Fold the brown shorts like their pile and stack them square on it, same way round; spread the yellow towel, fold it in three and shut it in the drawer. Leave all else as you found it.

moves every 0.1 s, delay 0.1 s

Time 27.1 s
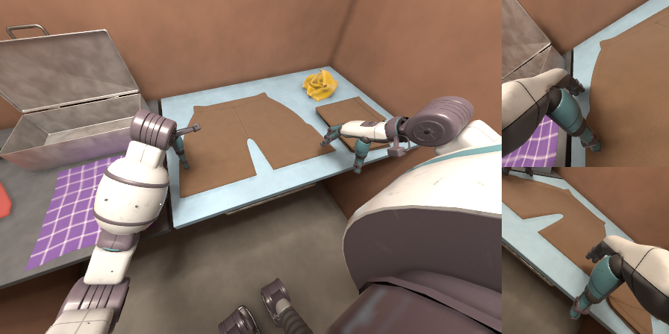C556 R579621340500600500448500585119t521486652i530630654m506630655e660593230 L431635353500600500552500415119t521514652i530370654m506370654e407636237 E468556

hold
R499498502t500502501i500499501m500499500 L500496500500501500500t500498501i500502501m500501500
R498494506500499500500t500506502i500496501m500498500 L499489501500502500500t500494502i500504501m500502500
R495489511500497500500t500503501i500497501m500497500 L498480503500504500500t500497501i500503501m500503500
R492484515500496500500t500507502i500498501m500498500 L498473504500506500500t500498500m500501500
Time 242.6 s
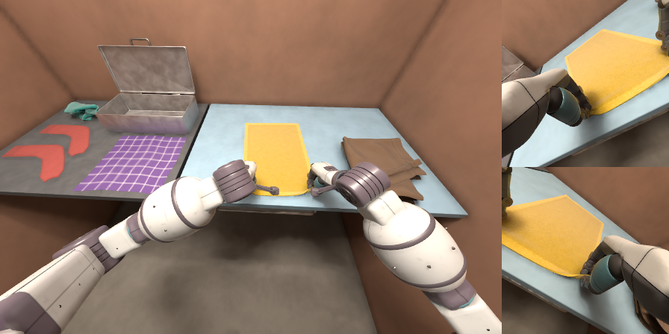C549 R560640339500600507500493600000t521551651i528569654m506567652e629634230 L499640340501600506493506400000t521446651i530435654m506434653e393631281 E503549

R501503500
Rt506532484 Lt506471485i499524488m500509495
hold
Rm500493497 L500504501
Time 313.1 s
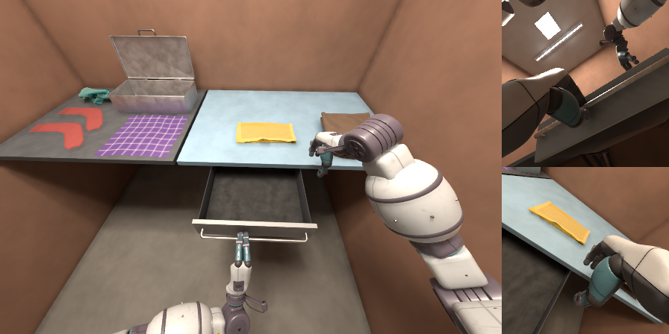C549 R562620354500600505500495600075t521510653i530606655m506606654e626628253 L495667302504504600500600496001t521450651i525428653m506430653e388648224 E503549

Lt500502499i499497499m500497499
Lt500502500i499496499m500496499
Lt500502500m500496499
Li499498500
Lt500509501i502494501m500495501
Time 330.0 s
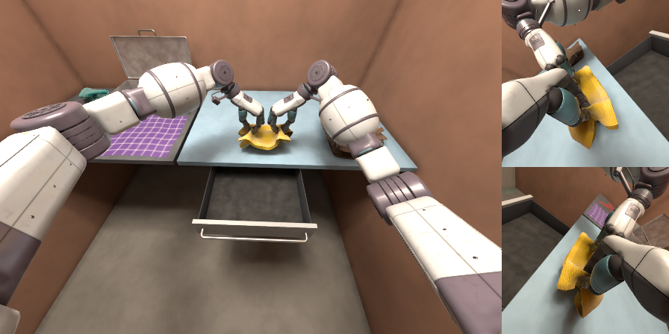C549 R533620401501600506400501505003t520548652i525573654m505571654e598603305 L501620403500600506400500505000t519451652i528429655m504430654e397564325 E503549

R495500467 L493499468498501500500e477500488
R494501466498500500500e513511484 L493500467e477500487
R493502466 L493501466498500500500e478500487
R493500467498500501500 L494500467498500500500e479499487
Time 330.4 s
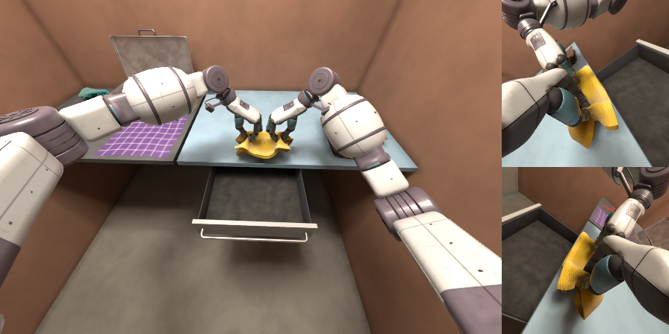C549 R531620387501600504400500506003t520548652i525573654m505571654e603610298 L498620389500600504400500506000t519451652i528429655m504430654e387564319 E503549

R494502467 L494502467497500500500e480500487
R494502467498499500500 L493502468e481500487
R494501468498499500500 L494501469498500500500e482499487
R494501469498500500500 L494501469
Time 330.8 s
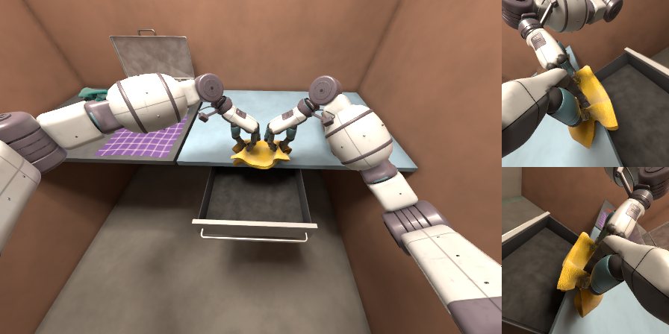C549 R528620373500600503400500505003t520548652i525573654m505571654e608615291 L495620375500600502400500505000t519451652i528429655m504430654e378564313 E503549

R495503471 L494501470498500500500
R495503472498500501500 L494502471498500500500
R495506472 L494505472
R494510472 L494510472e485501487
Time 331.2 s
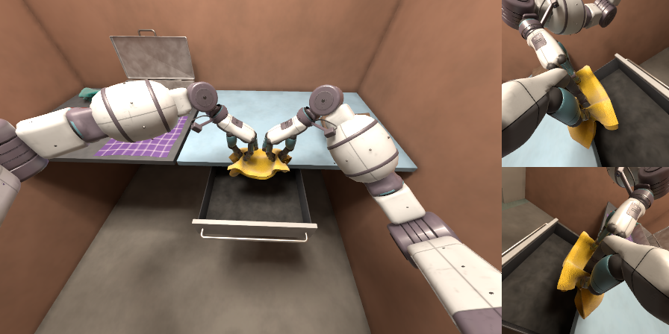C549 R526621361500600501400500505003t520548652i525573654m505571654e611619285 L492621362500600501400500505000t519451652i528429655m504430654e371564308 E503549

R494517472 L494517472e486503487
R494523473 L494523474e488507487
R496527478 L495527478e491510489
R497528484 L496528484e494510491
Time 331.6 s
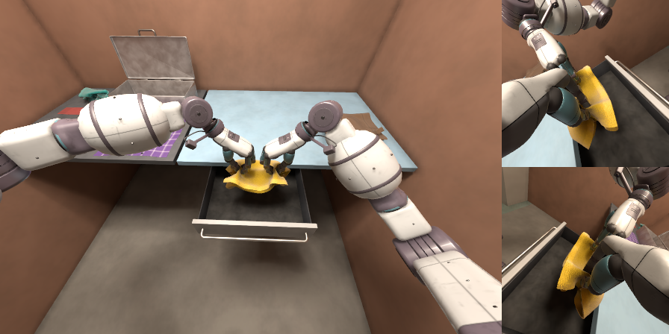C549 R523628349500600501400500505003t520548652i525573654m505571654e614624276 L490628351500600500400500505000t519451652i528429655m504430654e365566303 E503549

R499529490499500500500 L498530489
R499529495 L499529495
R500531497 L499531497
R499531497 L500531498
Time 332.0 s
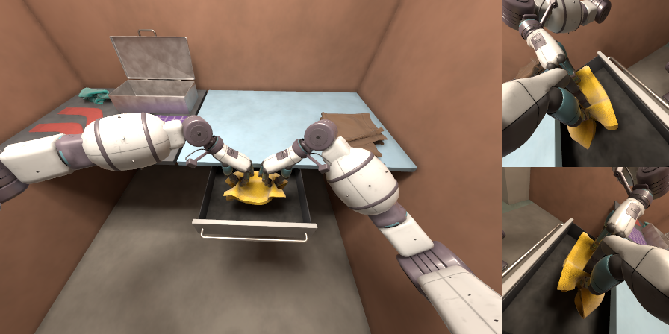C549 R522640344500600500400500505003t520548652i525573654m505571654e615628269 L489640346500600500400500505000t519451652i528429655m504430654e363571300 E503549

R500530498 L500530497e503511499
R500527499 L500527498e503509500
R500521499 L499521499
R500515500 L499515499
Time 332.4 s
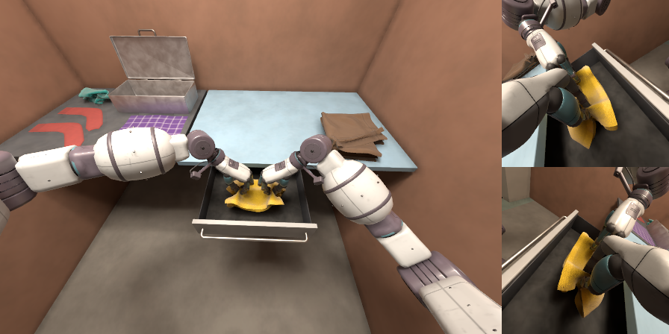C549 R522652343500600500400500505003t520548652i525573654m505571654e615632263 L489652345500600500400500505000t519451652i528429655m504430654e365576299 E503549

R500507500 L500507500
hold
hold
hold
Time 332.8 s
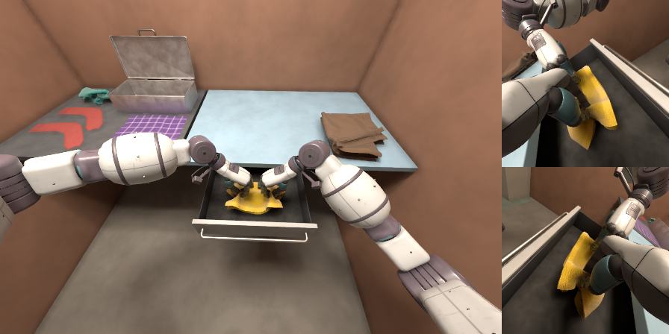C549 R522656343500600500400500505003t520548652i525573654m505571654e615633262 L489656344500600500400500505000t519451652i528429655m504430654e365578299 E503549

hold
hold
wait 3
R501500501 L500500501
R502500502 L501501502
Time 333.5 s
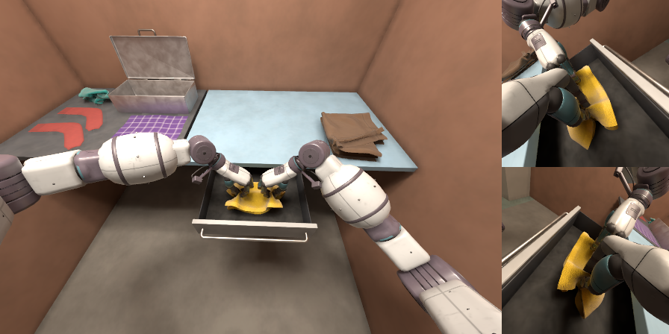C549 R522656343500600500400500505003t520548652i525573654m505571654e615633262 L489656344500600500400500505000t519451652i528429655m504430654e365578298 E503549

R503501503 L503501503
R504502504 L504502503
R504502504 L504502504
R504501504 L504502504
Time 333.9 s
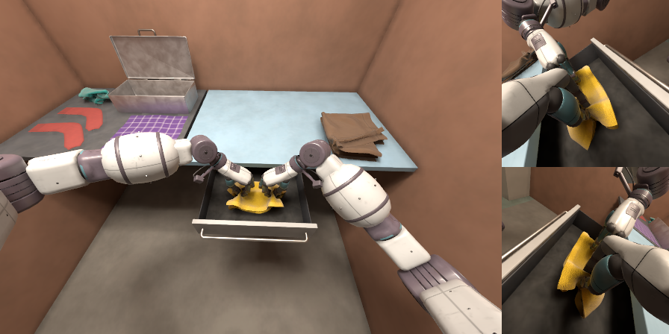C549 R524657344500600500400500505003t520548652i525573654m505571654e615633262 L490657346500600500400500505000t519451652i528429655m504430654e366578299 E503549

R503502504 L504502504
R503503504 L503503504
R503503504 L503504504
R503503504 L502504504
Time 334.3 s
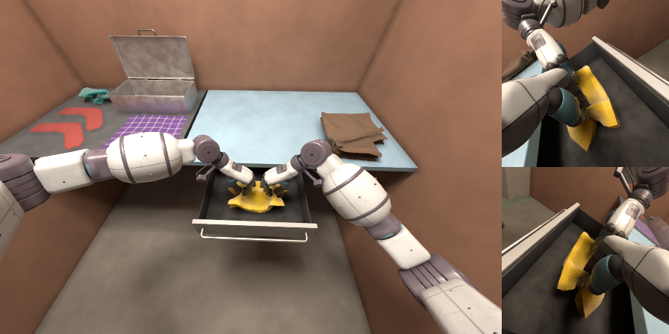C549 R525658346500600500400500505003t520548652i525573654m505571654e615632262 L491658347500600500400500505000t519451652i528429655m504430654e368579301 E503549

R503504504 L501504504
R502504504 L501504504
R501504503 L501504503
R501505503 L501505502
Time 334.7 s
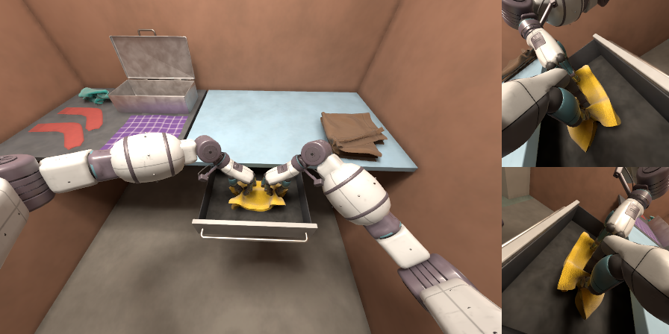C549 R526659347500600500400500505003t520548652i525573654m505571654e615632263 L492659349500600500400500505000t519451652i528429655m504430654e369580301 E503549

R501506502 L500505502
R501505502 L500505502
R501505501 L499506502
R501506501 L500506501
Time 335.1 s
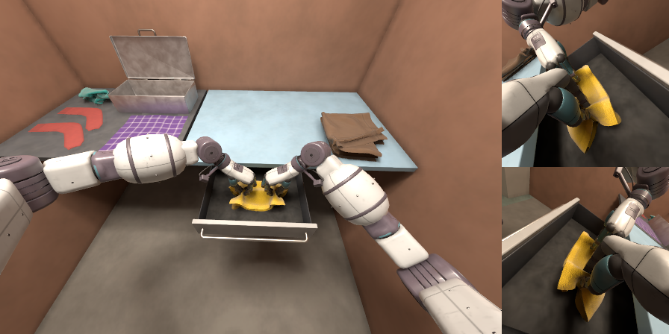C549 R526662348500600500400500505003t520548652i525573654m505571654e615632262 L492662350500600500400500505000t519451652i528429655m504430654e370581302 E503549

R500506501 L500506500
R500506501 L500506500
R499506500 L499506500
R499506500 L498506500e500499501
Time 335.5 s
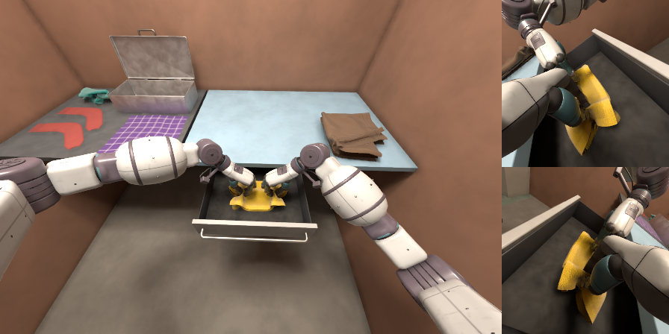C549 R527664349500600500400500505003t520548652i525573654m505571654e614633262 L492664350500600500400500505000t519451652i528429655m504430654e371583302 E503549

R499505500 L498505500
R499505499 L498505500
R499505499 L498506500
R499505499 L498506499
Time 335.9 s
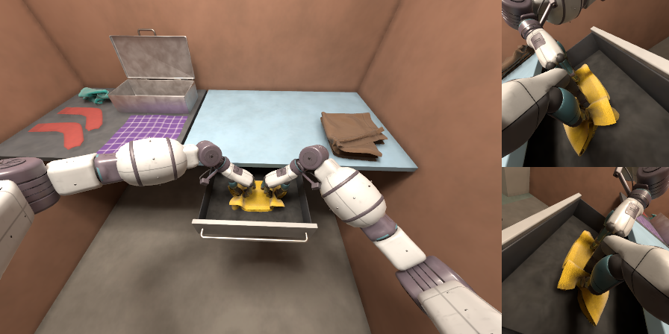C549 R526666348500600500400500505003t520548652i525573654m505571654e614634261 L491666350500600500400500505000t519451652i528429655m504430654e370582302 E503549

R499504499 L499504499
R499503500 L499503499
R500502500
hold
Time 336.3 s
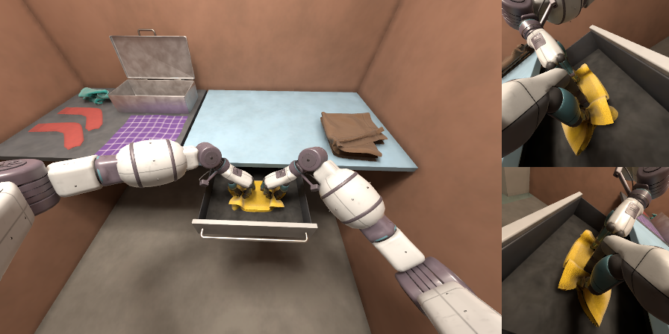C549 R526668348500600500400500505003t520548652i525573654m505571654e613634261 L491668350500600500400500505000t519451652i528429655m504430654e370583301 E503549

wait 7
R500501500
hold
R500502500
hold
L500502500
R500501500t506533486i504477491m501489495 L499502500t507467485i501525489m502511495
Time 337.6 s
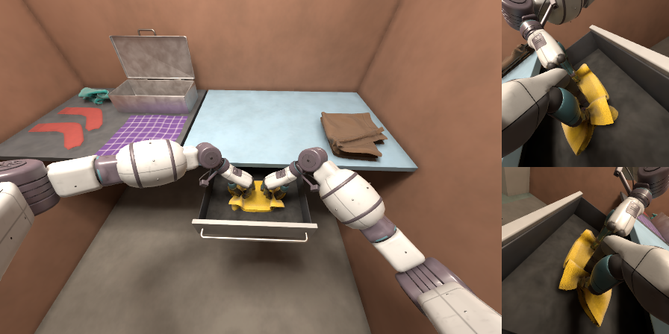C549 R526668348500600500400500505003t520548652i525573654m505571654e613634261 L491668350500600500400500505000t519450652i528429655m504430654e370583301 E503549

R502502500t504519493i504485495m501493497 L498501500t505481493i501515494m502506498
R503502500t502501500i504496499m500500499 L497501500t503499500i503503499m502499500
R503501500t500494501i502500500m500502500 L497502501t503506501i503498500m502497501
R503501500t499494501i501501500m500503500 L497502501i501499500m501498500
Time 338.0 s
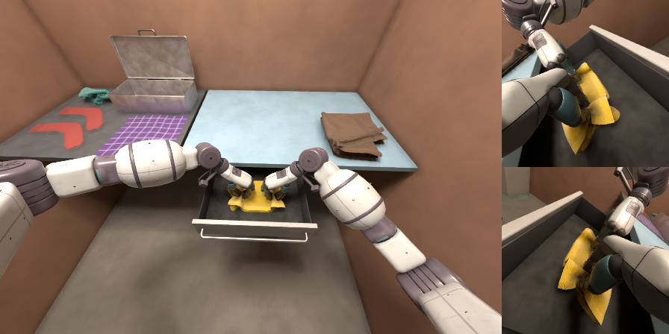C549 R526668348500600500400500505006t522546653i529573655m506572654e614634260 L490668350500600500400500505004t521453653i530428655m505428655e370583301 E503549

R503502500t499493500i501502499m500504500 L496501500t501508500i500496499m500496500
R503502500 L496501500t500505500i500499499m500498499
R503502500t500492500i500504500m500505500 L497502500t500508500i500495499m500495500
R503501500t500494500i500503500 L497502501t500505500i500498500m500497500
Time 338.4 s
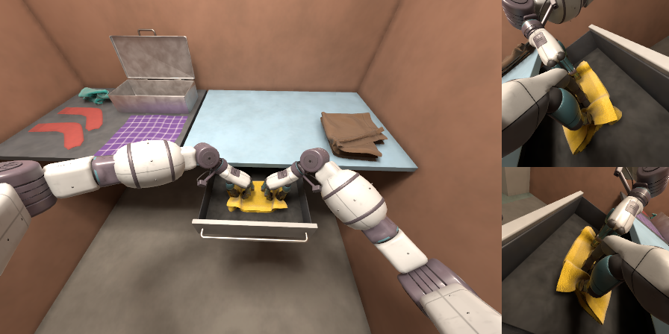C549 R528669348500600500400500505016t521540653i530576654m506576654e614634260 L489668350500600500400500505014t521459653i530425654m506425654e369583300 E503549

R504502501t500492500i500505500m500507500 L497501501t500508500i500494500m500493500
R504502501t500493500i500505500 L497501500t500507500i500495500
R503502500t500492500i500507500m500507500 L497502500t500510500i500492500m500491500
R503501500t500493500i499506500m500506500 L497502500
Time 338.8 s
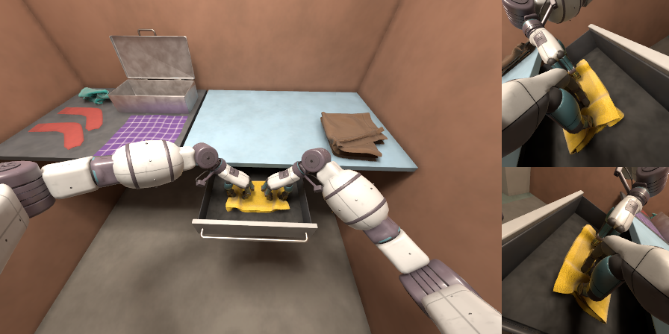C549 R529669348500600500400500505030t521532653i530582654m506583654e615634260 L487668350500600500400500505027t521466653i530419654m506419654e369583300 E503549

R503501500t501493501i499507500m500507501 L497501501t501509500i500492500m500492500
R503502500t501493501i499507500m500508501 L497501500t501508501i500493500m500493501
R503502500t501494500i500506500m500507501 L497502500t501508501i500492500m500493501
R503502500t500493500i500507500m500508500 L497502500t500508500i500492500m500492500
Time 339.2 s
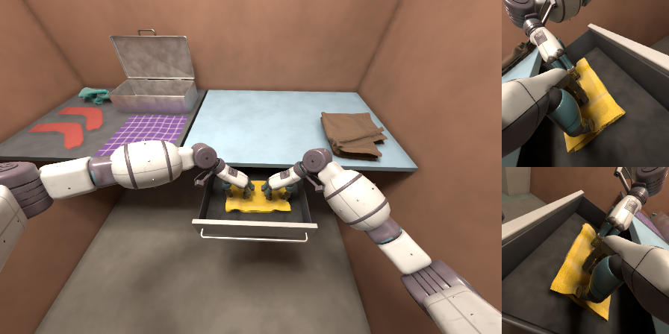C549 R530669348500600500400500505044t522525653i529590654m506590654e616634259 L486668350500600500400500505044t522475653i530411654m506410654e368583299 E503549

R503502500i500506500 L497502501t500506500m500493500
R503502500t500493500i500507500m500507500 L497502501t500508500i500493500m500492500
R503502500 L497501500m500494501
R503502500t500493499i501507500m500507500 L497502500t500508500i499493500m500493501
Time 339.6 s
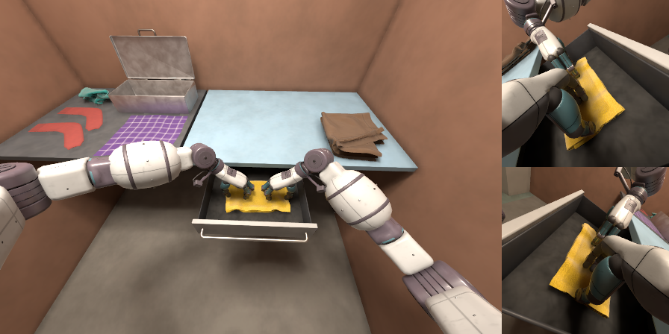C549 R531669348500600500400500505056t522519653i529596654m506597654e616633259 L485668350500600500400500505057t522481653i530403654m506403654e367583298 E503549

R503502500t500495500 L498502500i499495501
R503502500t500494500i501507500m500506500 L498502500t500506500i499494501m500493501
R502502500t500499500 L498501500
R502502500i500506500m500505500 L497502500t500504500i500495500m500494500
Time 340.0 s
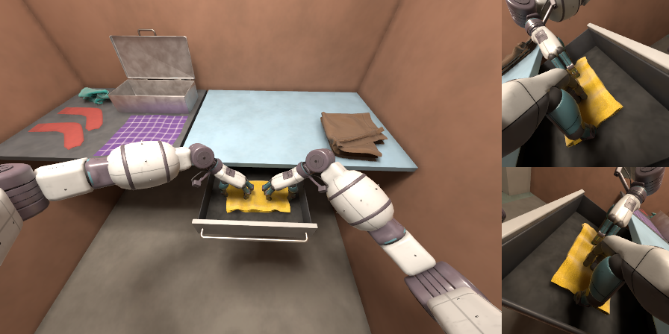C549 R533669348500600500400500505069t521513653i530602654m506603654e617633258 L484669350500600500400500505070t522488653i529397655m506397655e366583298 E503549

R502502500t500502501m500504501 L497502500t500499500i500497500m500497500
R502502500i500503501 Lt500490500i500504500m500503500
Rt500505501i500497501m500500501 L500502500t501480499i500512499m500508499
Rt500512499i500490500m500495500 Lt502471496i500520498m500512498
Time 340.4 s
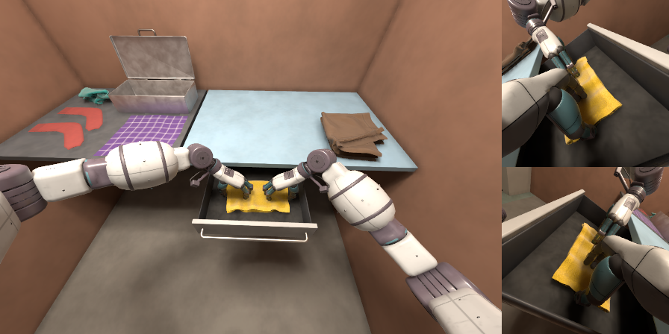C549 R534669348499600500400499505070t521515654i530606655m506606654e618633258 L483669350501600500400501505062t522481653i529399655m506398654e366583297 E503549

Rt501520497i500484499m500492499 Lt502474495i500519497m500511498
Rt502524496i500482498m500490499 Lt500487498i500511499m500509500
Rt501514498i500487499m500491499 Lt499500501i500505500m500506501
Rt500503500m500492500 Lt499506503i500501501m500505501
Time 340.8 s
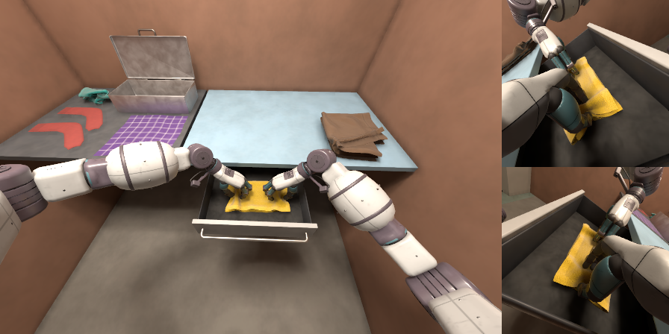C549 R533669348499600500400499505039t523536651i530592654m506600654e618633258 L483669350501600500400501505028t523458649i529413653m506408653e366583297 E503549

Rt499496501i500496500m500493500 Lt499506502
Rt499495501 Lt499504501m500505500
Rt499495501i500498500 Lt499503501
Rt499496501 Lt500503501i501501500
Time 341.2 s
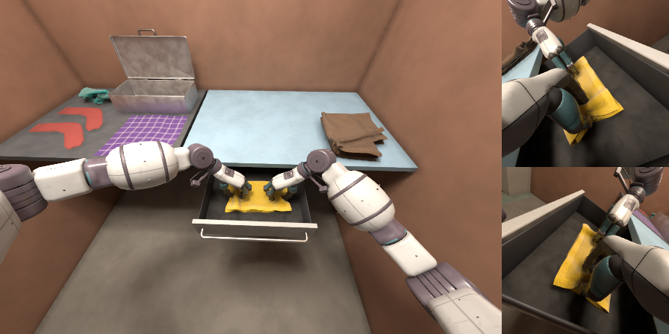C549 R533669348499600500400499505038t522534652i530590654m506595654e618633258 L483669350501600500400501505033t522465652i529413654m506410654e366583297 E503549

Rt500496501i500499500m500497500 Lt500503501
Rt500497501
Rt500497501i500499500
R501502500 Lt500501500
R501501500 L499501500i500501500m500501500
R501499500t500499500 L499500500t500501500
